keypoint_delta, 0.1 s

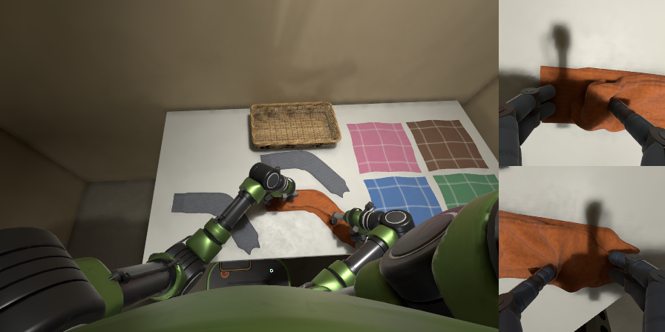R 358 839 178, 0 100 0, 78 0 -62, 66, tips 0 -42 145, 12 41 147, -12 41 147. L 117 840 296, 0 100 0, 100 0 8, 65, tips 0 42 146, 12 -40 147, -12 -40 147. Base. Head -3 62. Camera 1663, 0 88 47, 100 0 0

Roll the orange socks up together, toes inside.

R500499500496500503503500497t500500500i500500500m500500500 L500498500504500500495500500t500500500i500500500m500500500 B500500500
